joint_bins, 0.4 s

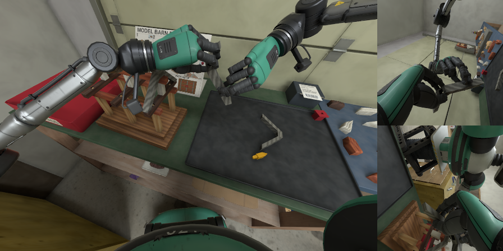R joints -27 129 30 103 -2 74 14, 428 -136 239, 31 70 -65, -93 35 -7, 14, tips 16 34 125, 20 64 128, 4 62 127, -10 40 66, -21 39 59. L joints 66 41 -54 118 107 -27 -65, 451 -86 289, 48 -72 -51, 36 69 -63, 15, tips 15 -34 126, 21 -64 127, 4 -64 127, -10 -40 67, -22 -39 59. Torso joints 241. Base. Camera 136 -7 446, 62 -6 -78, -9 -100 1

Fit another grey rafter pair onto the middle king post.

135 123 125 129 126 134 131 81 128 123 127 131 131 127 130 131 127 128 128 128 128 128 128 128 128 128 128 128 128 128 1 128 128 128 128 128 128 128 128 128 128 128 128 128 128 128 128 128 128 128
